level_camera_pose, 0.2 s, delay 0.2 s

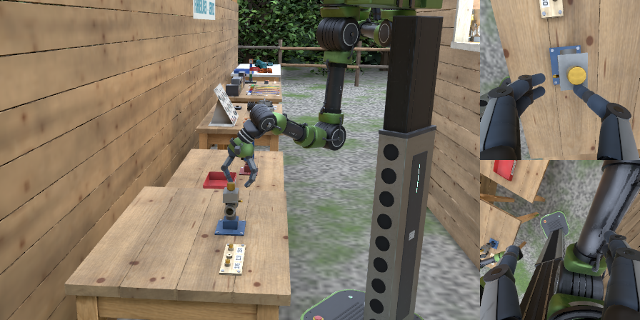R 559 -37 2306, -4 100 1, 86 3 51, 126, tips 0 -75 146, 12 74 147, -12 74 147. L 2 527 1632, -5 98 -18, -97 0 25, 43, tips 0 29 144, 12 -31 146, -12 -31 147. Base. Camera 1544, 0 27 96, 100 -1 0
R640491827496600501586503551126t500500500i500500500m500500500 L500632658495598482403500525043t500500500i500500500m500500500 B500500500

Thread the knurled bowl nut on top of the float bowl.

R639491826496600501586503551126 L498632649495598482403500525046t500503502
